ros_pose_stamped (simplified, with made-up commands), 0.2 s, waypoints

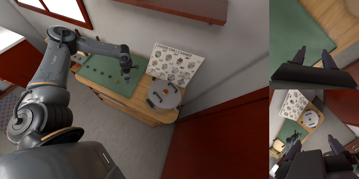R 450 -13 745, 16 11 -98, -31 -94 -16, 94. L 457 412 121, 0 -1 -100, -58 -81 1, 56. Base. Head 47 63. Camera 203 46 788, 31 33 -89, 73 -68 0
right_pose: {position: {x: 0.4501, y: -0.0128, z: 0.7446}, orientation: {x: -0.982, y: 0.164, z: -0.072, w: 0.067}}
right_gripper: {position: 0.0940}
left_pose: {position: {x: 0.4573, y: 0.4115, z: 0.1211}, orientation: {x: 0.953, y: -0.304, z: 0.000, w: 0.003}}
left_gripper: {position: 0.0555}
base: {forward: 0.0000, left: 0.0000, turn_left: 0.000}
head: {pan: 0.818, tilt: 1.099}

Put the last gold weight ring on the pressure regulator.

right_pose: {position: {x: 0.4500, y: -0.0128, z: 0.7452}, orientation: {x: -0.981, y: 0.164, z: -0.072, w: 0.067}}
left_pose: {position: {x: 0.4379, y: 0.4639, z: 0.0941}, orientation: {x: 0.955, y: -0.298, z: -0.001, w: 0.002}}
